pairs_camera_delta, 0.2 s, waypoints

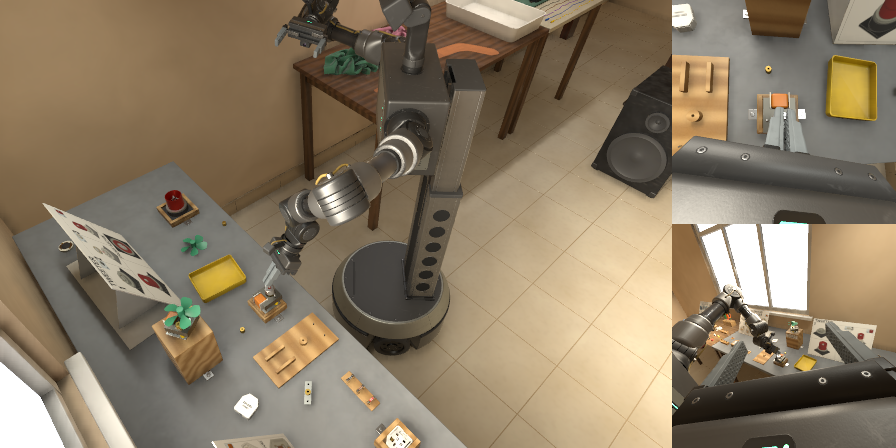R -115 -523 1361, -29 75 -60, -95 -31 7, 110. L -196 163 1336, -50 77 40, -50 -63 59, 4. Base. Camera 1216, 1 -68 -73

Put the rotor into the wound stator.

R: position x=+0 y=+0 z=+0 | L: position x=+0 y=+1 z=+1 grip=-4 | base forward=+0 left=+0 turn_left=+0.0
